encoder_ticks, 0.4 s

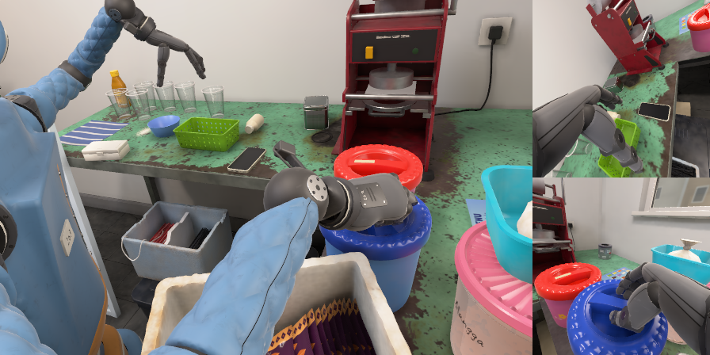R joints 93 70 -79 113 -129 46 -96, 634 -293 177, 36 46 -82, 92 -31 23, 33, tips 17 23 123, 26 71 124, 6 73 125, -13 41 60. L joints 99 72 -50 119 82 -97 42, 486 358 283, 0 0 -100, -100 0 0, 96, tips 17 13 122, 29 -106 123, 6 -107 125, -18 -107 121. Torso joints 250. Camera 325 -661 531, 30 81 -51, 91 -40 -11
3107,2841,1148,3332,584,2574,951,33,17,23,123,26,71,124,6,73,125,-13,41,60,3171,2871,1476,3399,2976,940,2526,96,17,13,122,29,-106,123,6,-107,125,-18,-107,121,250

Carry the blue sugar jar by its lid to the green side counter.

3131,2818,1142,3318,614,2630,911,36,17,20,124,26,74,125,6,73,124,-13,40,66,3171,2871,1476,3399,2976,940,2526,96,17,13,122,29,-106,123,6,-107,125,-18,-107,121,250
